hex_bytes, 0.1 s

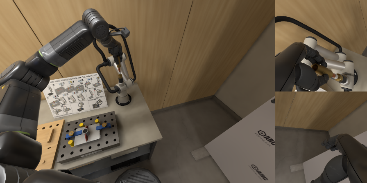R 486 276 179, 0 100 0, 37 0 93, 96, tips 15 -12 123, 21 106 124, 4 106 125, -13 107 122, -28 104 102. L -109 265 521, 1 100 3, -20 3 -98, 13, tips 15 -32 124, 23 -60 126, 5 -61 125, -10 -43 56, -22 -42 51. Base. Head 12 44. Camera 710, 0 70 72, 100 0 0

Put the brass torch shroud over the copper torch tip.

8047FB7FD80080080000080080080080080080080080080080080080080080080080280482B800800800FF9800800800800800800800800800800800800800800800800800800800800
